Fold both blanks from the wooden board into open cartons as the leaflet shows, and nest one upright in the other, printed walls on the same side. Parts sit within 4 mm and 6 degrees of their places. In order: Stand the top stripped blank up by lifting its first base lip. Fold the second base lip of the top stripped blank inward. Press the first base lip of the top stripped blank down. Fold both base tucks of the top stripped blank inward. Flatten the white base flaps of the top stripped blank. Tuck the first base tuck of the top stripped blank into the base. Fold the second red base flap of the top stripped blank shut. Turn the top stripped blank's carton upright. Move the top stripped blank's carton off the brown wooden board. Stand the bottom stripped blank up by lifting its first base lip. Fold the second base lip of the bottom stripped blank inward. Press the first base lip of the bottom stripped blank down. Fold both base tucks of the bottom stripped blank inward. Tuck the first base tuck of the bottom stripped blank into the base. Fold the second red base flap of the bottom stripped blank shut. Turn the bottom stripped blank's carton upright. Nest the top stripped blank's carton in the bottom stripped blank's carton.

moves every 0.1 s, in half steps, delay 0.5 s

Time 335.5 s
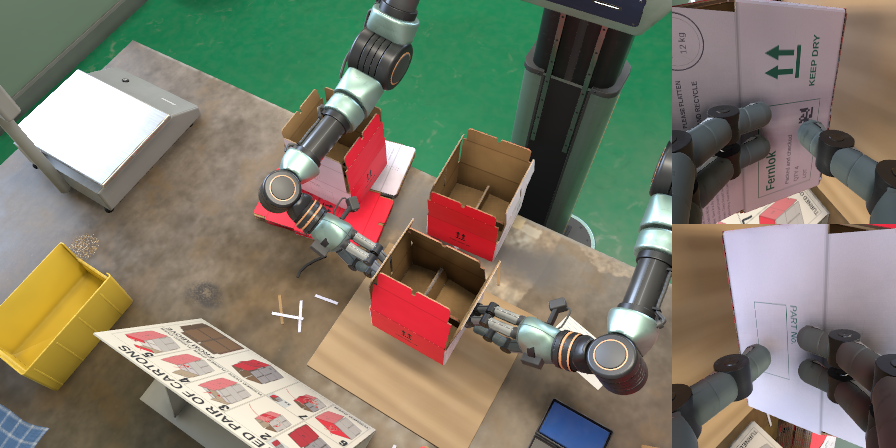C558 R489754374571552453544415473016t500483645i512516647m488516647e495707464 L530754347427549547540587472016t500517646i512484646m488484646e612708388

R507508500 L499510506
R501502504 L506504501
R490496511 L516496495
R474470519m500503501 L528472484
R466450525i500498499m500498499 L536452479i500502499m500502499
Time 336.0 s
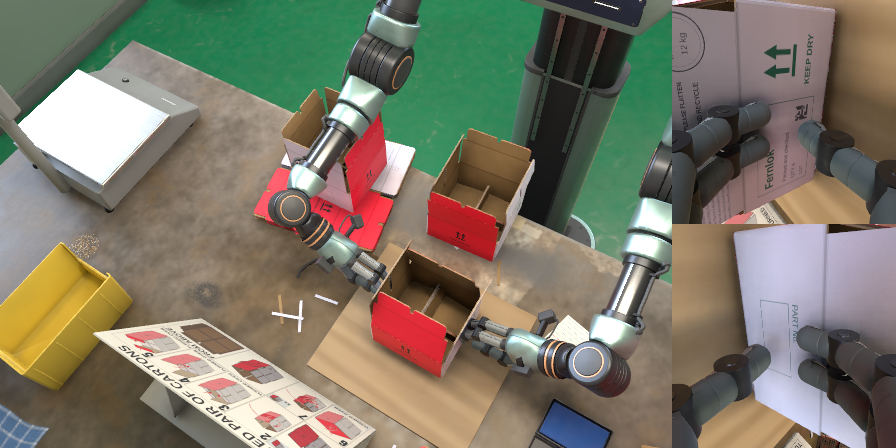C558 R488768374566561456552421468016t500483645i512516647m488516647e496705459 L529769347431558544548581467017t500517646i512484647m488484647e606705386

R479462519i500496499m500496499 L526464488i500504499m500504499
R494484509 L511486498
R499496503500500500500 Li500503499
hold
L501498502
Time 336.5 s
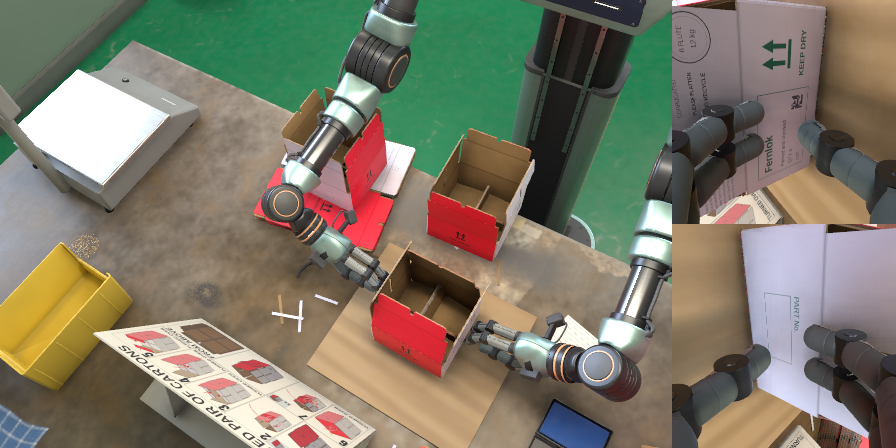C558 R484765376565561456552421468021t500483645i512520648m488520648e494705461 L533766344432558544548581467021t500517646i512480648m488480648e608705385

hold
R505498504
hold
hold
hold
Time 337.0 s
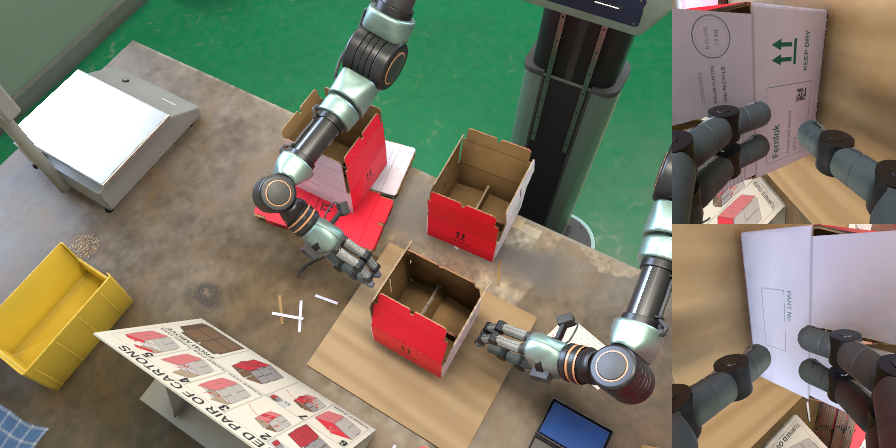C558 R482762378565562456553421468017t500483645i512517647m488517647e493706463 L536763343432559544548581467017t500517646i512484647m488484647e611706385

R506480501t500496500i500504500m500504500 L495482503508500512500
R508464502t500487500i500512500m500512500 L488466508516500521500
R508456504t500485500i500515500m500515500 L488458510519500526500
R503458505t500488500 L488462510518500524500
R500458500501498497500 L488474510512500514500
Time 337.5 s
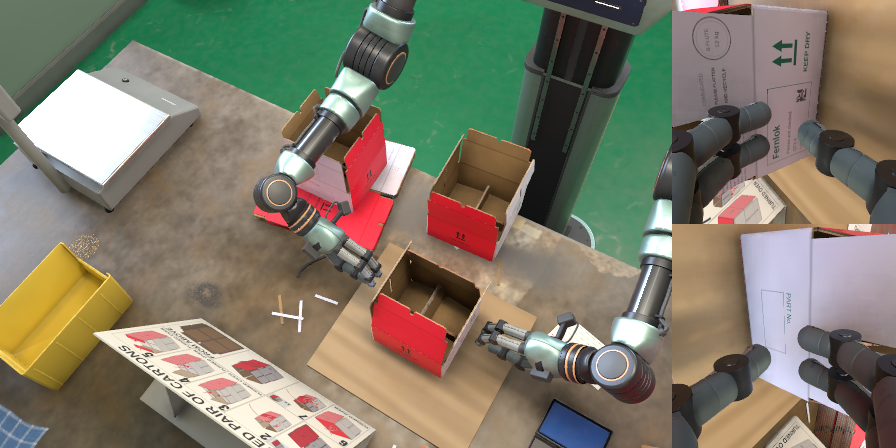C558 R482762378565562456553421468017t500483645i512517647m488517647e493706464 L536763343432558544548581467017t500517646i512484647m488484647e611706385

R498458494 L488488510
R501460487502500499500 L488494510
R509464485 L490496511
R517464482 L492496510
R521466484 L492496510
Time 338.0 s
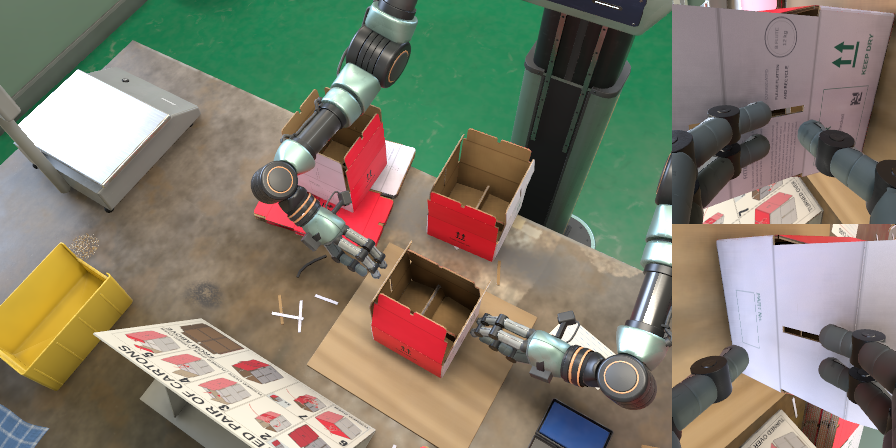C558 R483753378565562456553421467046t500468645i512531647m488531647e494708466 L532755345423539550532592479016t500517646i512484647m488484647e611704382

R526472485 L496496508
R531480485
R536488486 L509496496
R537498490 L521496488
R522514497 L528496484
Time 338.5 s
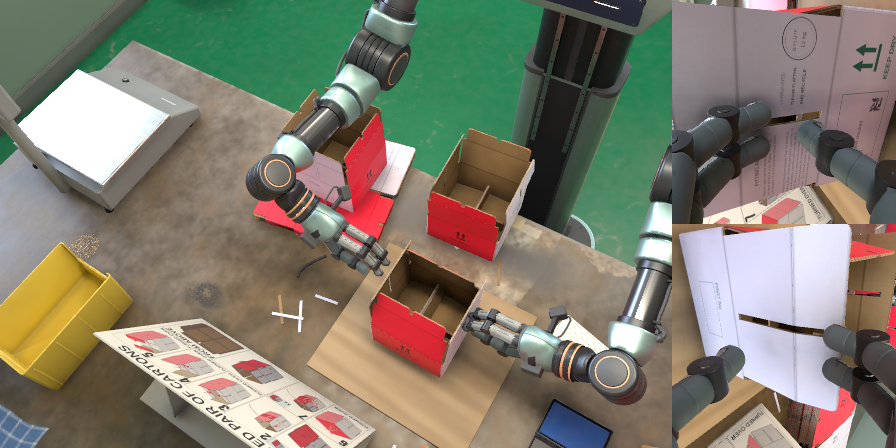C558 R485743374566562457552421467049t500467645i512532647m488532647e494706463 L529754347423538551532593480016t500517646i512484647m488484647e609704384

R508528502 L529496486
R499536503 L518496491
R496536505 L506496498
R486522512500502500500
R474508519
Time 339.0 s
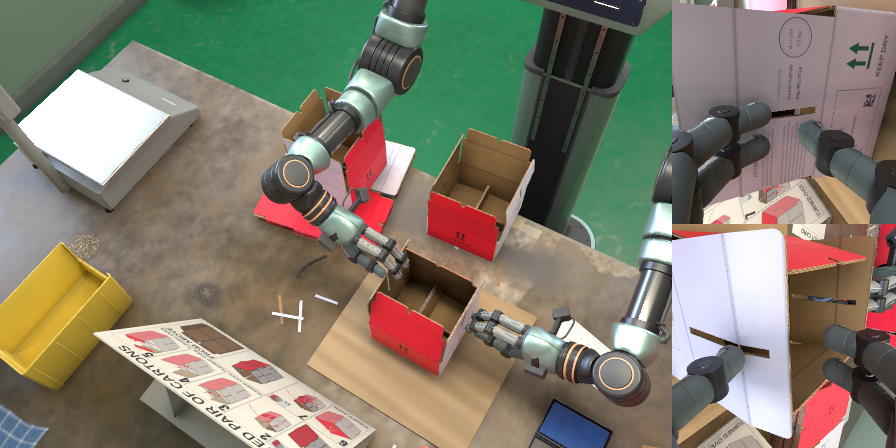C558 R494740370566562457552421467049t500467645i512532647m488532647e500708461 L531753345423538551532593480016t500517646i512484647m488484647e610704383

R470502524
R470500524
R471500521
R471502521
R471502521
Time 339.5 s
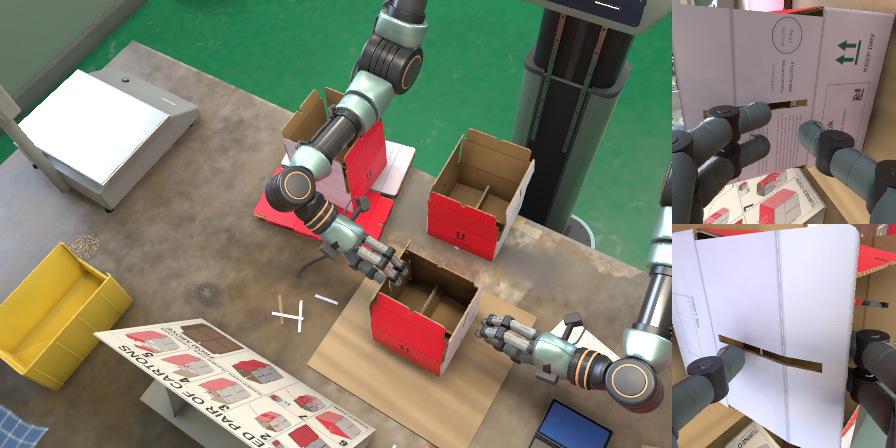C558 R492748371566562457552421466049t500467645i512532647m488532647e500708461 L534753343423538551532593480016t500517646i512484647m488484647e612704382

R473500520
R484498513
R498498504
R514494493
R526490485
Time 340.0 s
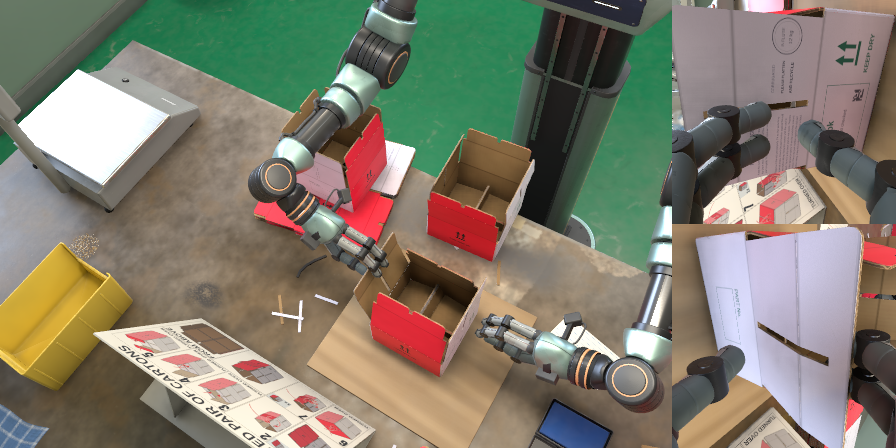C558 R483749377566562457551421466049t500467645i512532647m488532647e494707465 L534753343423538551532593480016t500517646i512484647m488484647e612704382

R531488482
R530482483
R526458488
R519438492
R512456497
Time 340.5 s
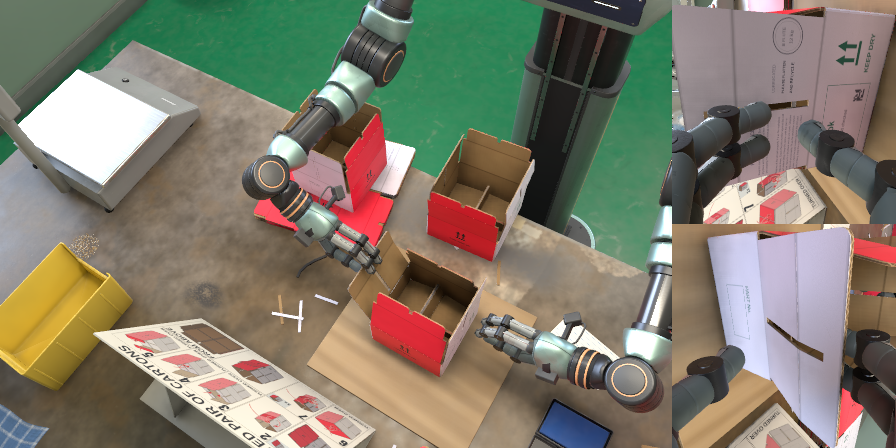C558 R482749378566561457551421467049t500467645i512532647m488532647e492706466 L534753343423538551532593480016t500517646i512484647m488484647e612704382

hold
R501496502
hold
hold
hold
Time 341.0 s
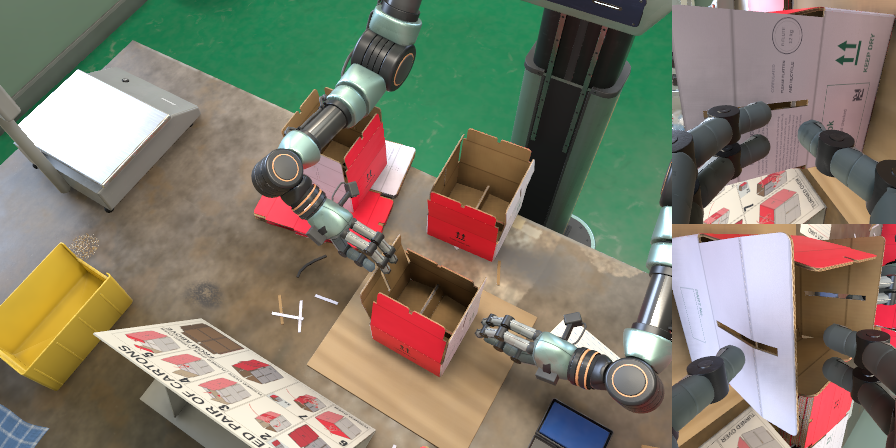C558 R488739373565562456552421466049t500467645i512532647m488532647e497708464 L534753343423538551532593480016t500517646i512484647m488484647e612704382

R495494503520516494500t500501500i500499500m500499500 L500484500510494493500t500504500i500496500m500496500
R491490504539534486500t500510498i500492498m500492498 L499470498522490486500
R486488504545542485500t500503500i500496500m500496500 L497464499526488481500
R482488505545544485500t500509499i500493499m500493499 L497464499527488480500
R480488506542544484500t500519494i500485496m500484496 L496468501526488481500
R479488504541544485500t500505499i500496499m500496499 L494468502524488482500
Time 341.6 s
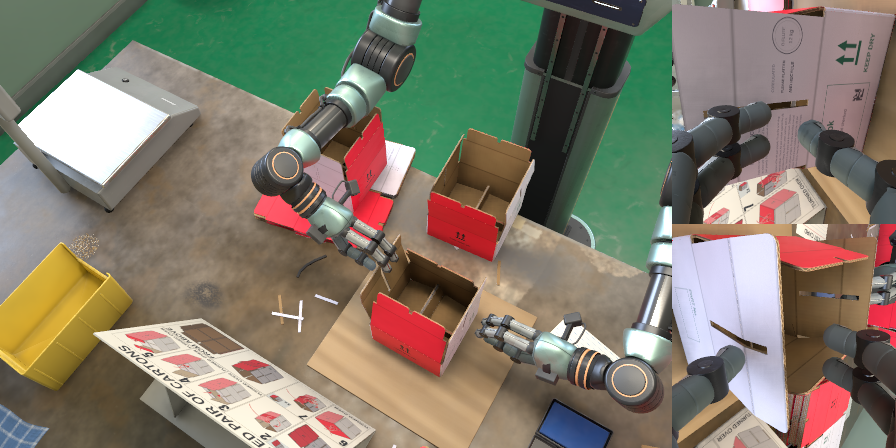C558 R489739373566562457552421466049t500467645i512532647m488532647e497708464 L534753343423538551532593480016t500517646i512484647m488484647e612704382

R477490505542546487500t500493502i500504501m500504501 L493470504525488484500
R478490507541548485500 L493470504527488482500
R481492508537548487500 L492470505524488482500
R480490506537550487500 L490470507524486482500
R483490507536550486500 L488474508524486482500
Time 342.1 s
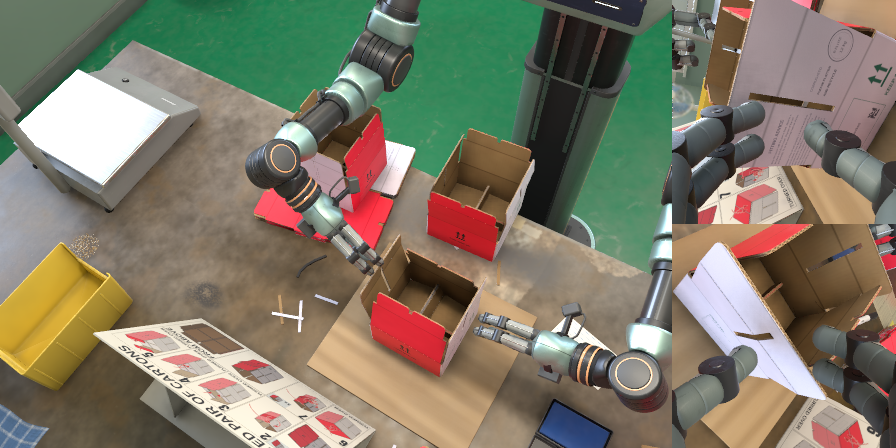C558 R484736374559570459520438424027t500479644i512523645m488523645e495706463 L533745342424539551548587505024t500521646i512480647m488480647e613704382

R486490507534550487500 L487476509524488482500
R486492507533552488500 L486476507524486482500
R486492504531554489500 L486478507524486482500
R489492505531556489500 L484480508524486482500
R493492504531556489500 L481480508525486484500
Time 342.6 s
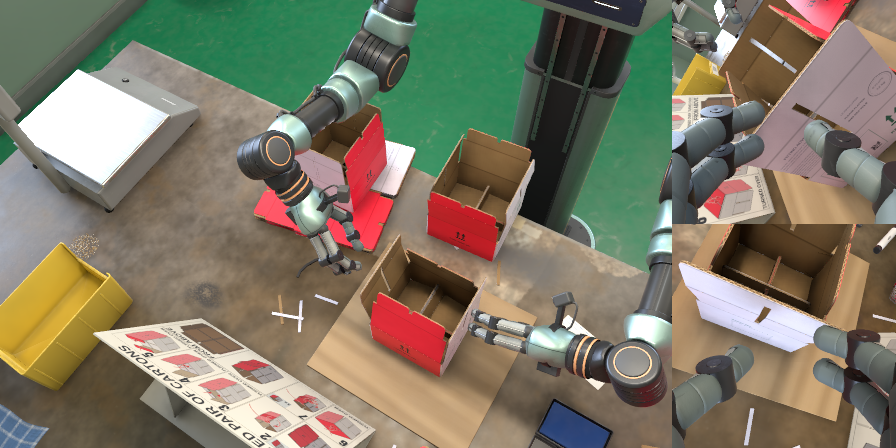C558 R477734375551577462474472408037t500472646i512526646m488526646e494705461 L531737343424541551560573531024t500521646i512480647m488480647e613705383

R494492506528556489500 L479482509525484484500
R493492504527556490500 L479484509522484483500
R495492503526556488500 L479488512522486483500
R495492503524558489500 L476486511524486482500
R495492503522558490500 L474488512522484483500
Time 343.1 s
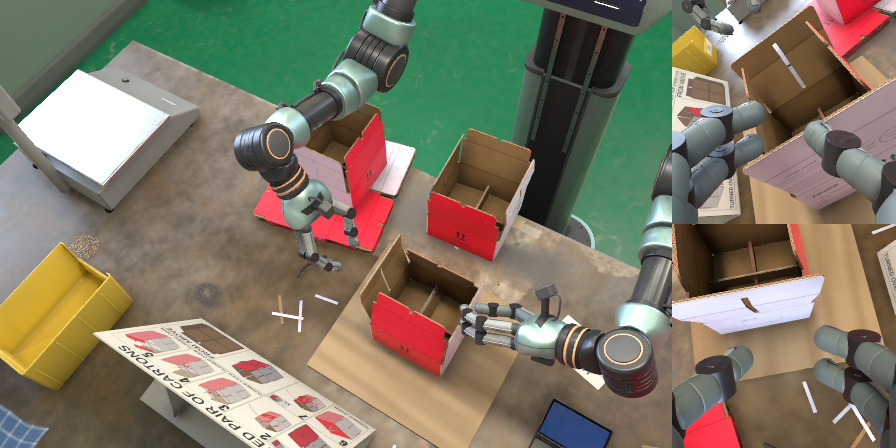C558 R473733376541584464430504429038t500472646i512526646m488526646e493705461 L526732345425542551566552554024t500521646i512480647m488480647e610705384

R497494502522558490500 L474490512523484485500
R495494503521560491500 L474492515523484485500
R492492503518560491500 L474490515522484483500
R489494502518560491500 L472492516522484483500
R488494500516556492500 L472494516522486486500
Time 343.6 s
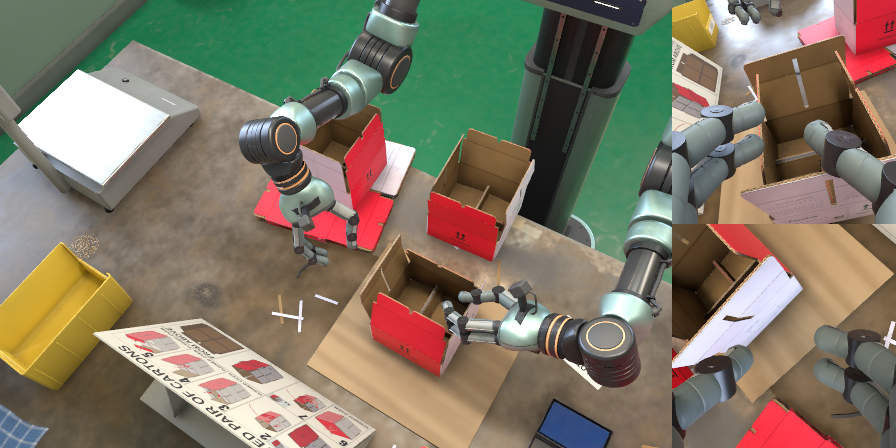C558 R471731377532589466406525478038t500472646i512526646m488526646e495705459 L520728347425543550564526573024t500521646i512480647m488480647e606705386

R493496500508534495500 L483496511513490491500
R498498501502512499500
R501498502500502500500
hold
hold
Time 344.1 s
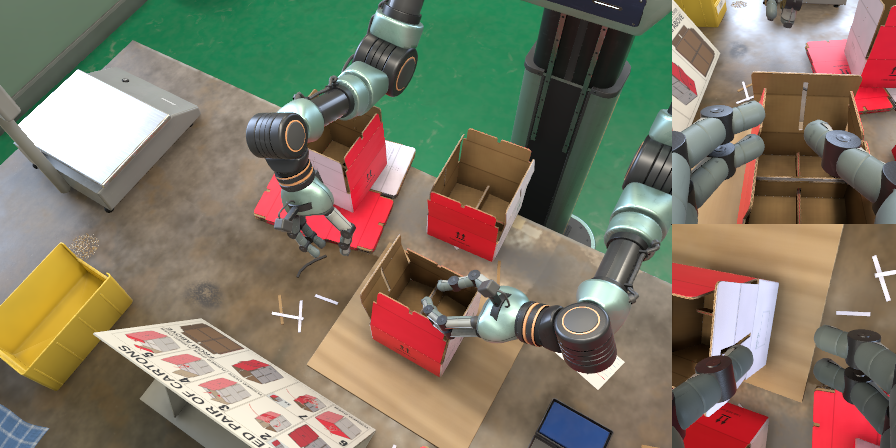C558 R468730377521592468413533537038t500472646i512526646m488526646e497705458 L512726350424544548553499585024t500521646i512480647m488480647e600705389

hold
B500504500
B498514500
B497528500
B495541500
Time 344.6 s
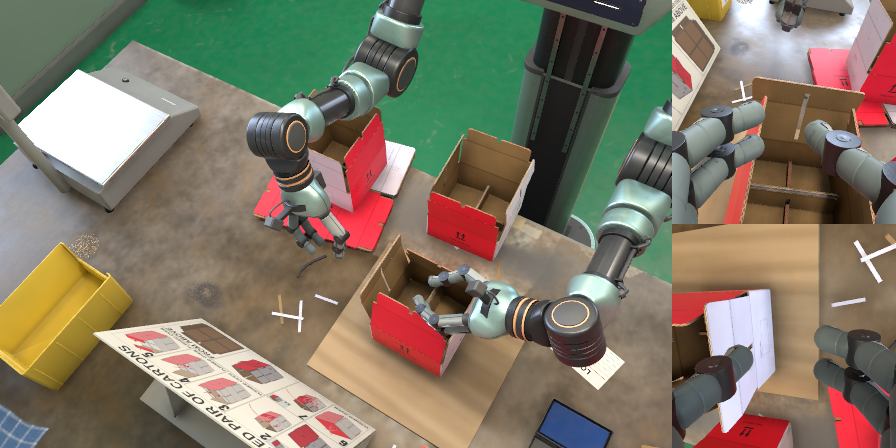C558 R467730377519593469421533552038t500472646i512526646m488526646e497705457 L510726351424545547550492587024t500521646i512480647m488480647e599705390

B494552500
L514498496 B494557500
B494559500
B494556499
B495547499
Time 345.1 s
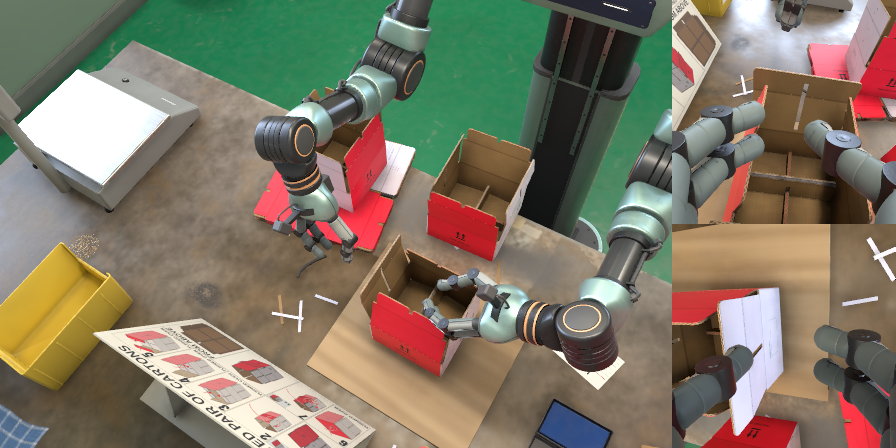C558 R472730374519593469421534551038t500472646i512526646m488526646e503705454 L515726348424545547550492587024t500521646i512480647m488480647e604705387

B496536500
B497523500
B499510500
hold
R494500506
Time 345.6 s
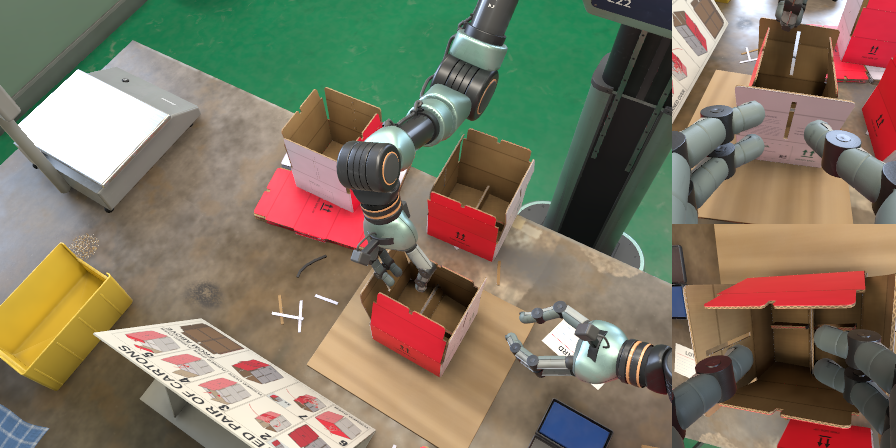C558 R503730359518593469421533552038t500472646i512526646m488526646e530705441 L545726333424544548550492586024t500521646i512480647m488480647e631705373

hold
hold
hold
hold
hold
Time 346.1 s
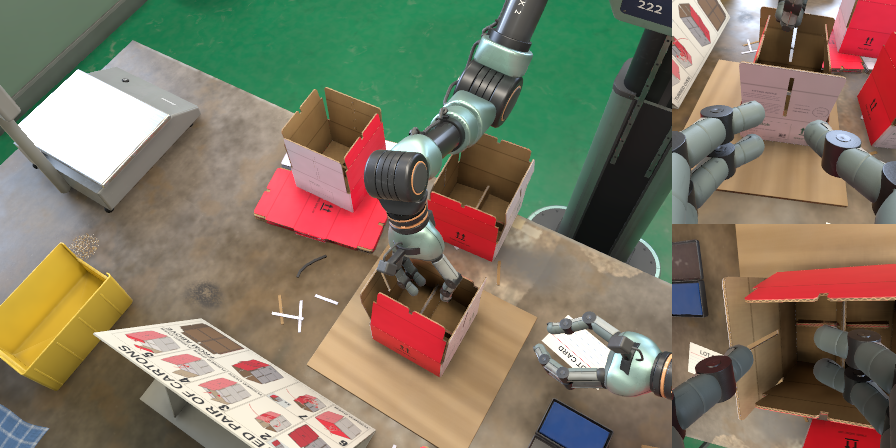C558 R509730356519593469421533552038t500472646i512526646m488526646e540705435 L552726330424545548550492586024t500521646i512480647m488480647e641705368

hold
hold
R501518502
R500536500
R498544497
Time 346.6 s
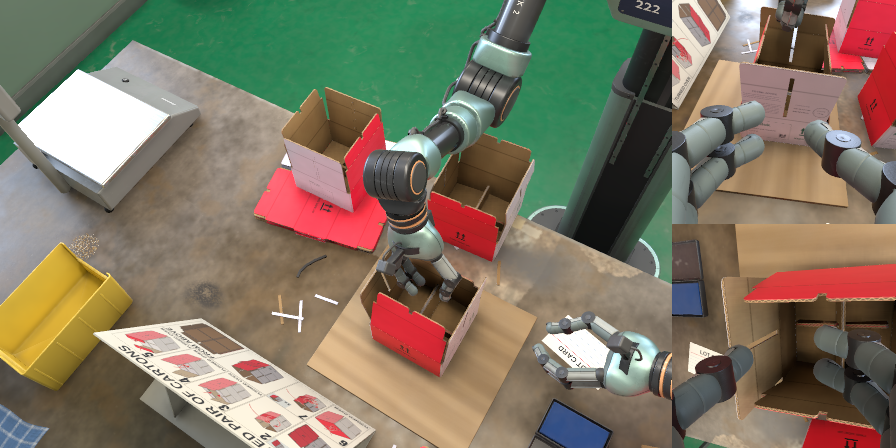C558 R509730355519593469421533551038t500472646i512526646m488526646e540705435 L552726329424544548550492586024t500521646i512480647m488480647e641705368

R493538490
R486518478
R480498470
R480490470
R482492473
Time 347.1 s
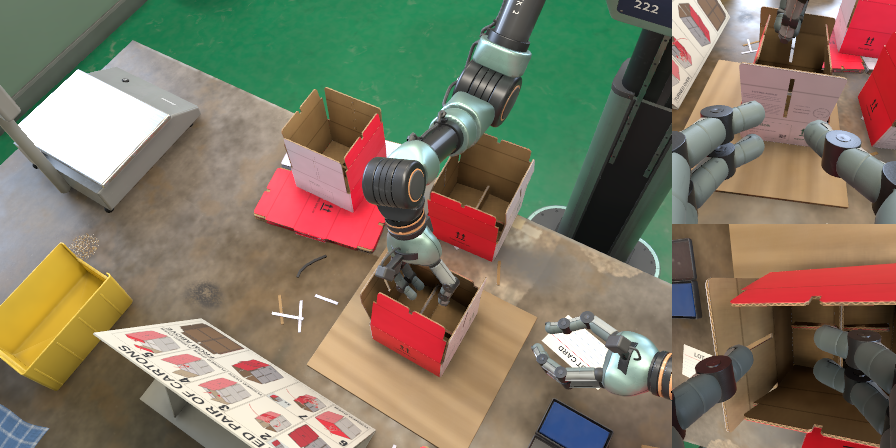C558 R509735355519593469421533551038t500472646i512526646m488526646e540705436 L552726330424545548550492586024t500521646i512480647m488480647e641705368

R485496477
R486498478
R485500477
R486502478
R494500487
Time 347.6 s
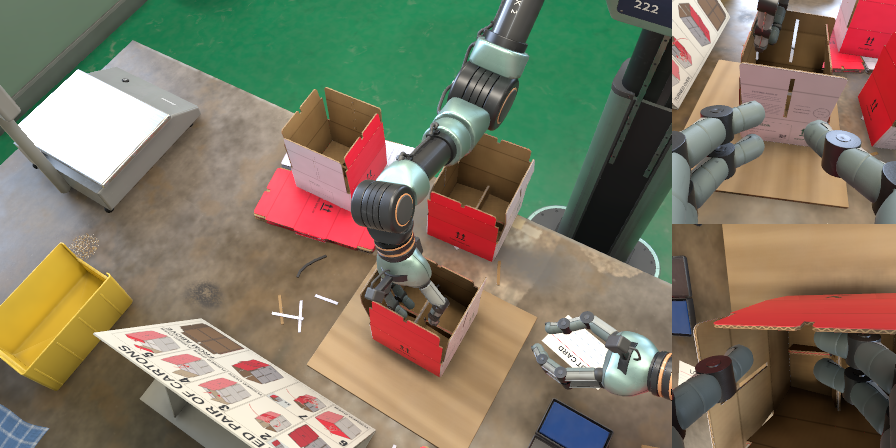C558 R504739348519593469421533551038t500472646i512526646m488526646e538701431 L552726329424545548550492586024t500521646i512480647m488480647e641705368

R503498501
R514494522
R526492543
R532494553
R534498552
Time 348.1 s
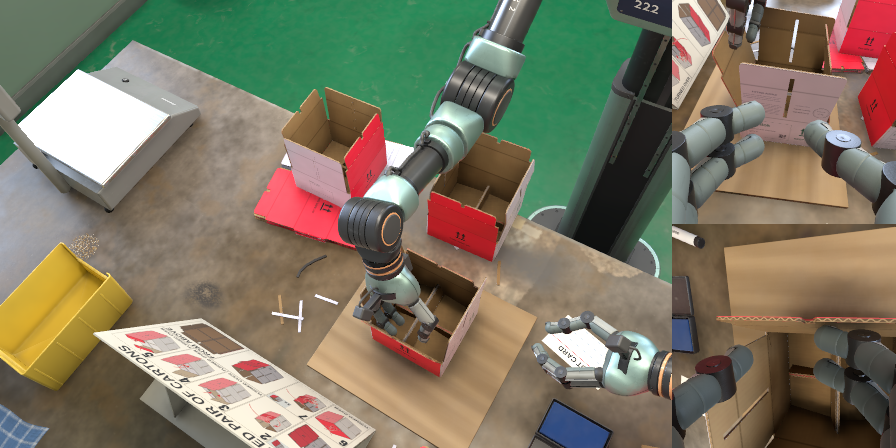C558 R500739342519593469421533551038t500472646i512527646m488526646e534695425 L552726330424545547550492586024t500521646i512480647m488480647e641705368

R533500550
R532502548
R530504550
R531504551
R533494550
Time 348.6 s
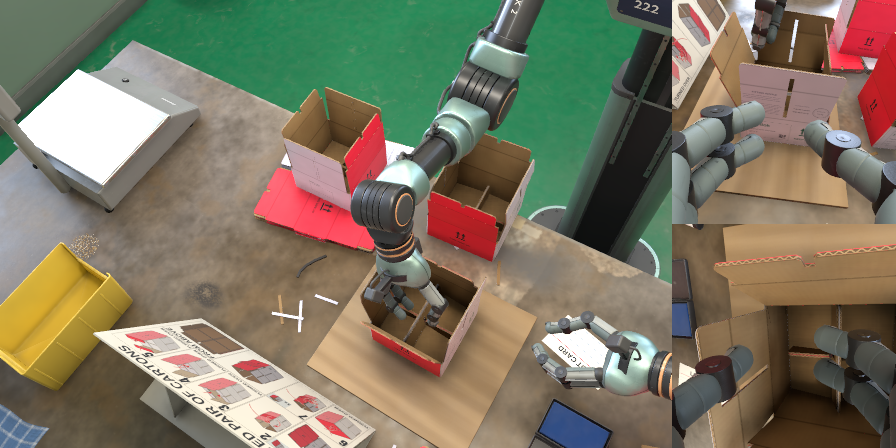C558 R505738350518593469421533551038t500472646i512527646m488526646e538701431 L552726330424545548550492586024t500521646i512480647m488480647e641705368

R534486552
R529488543
R523494535
R521498532
R520500530
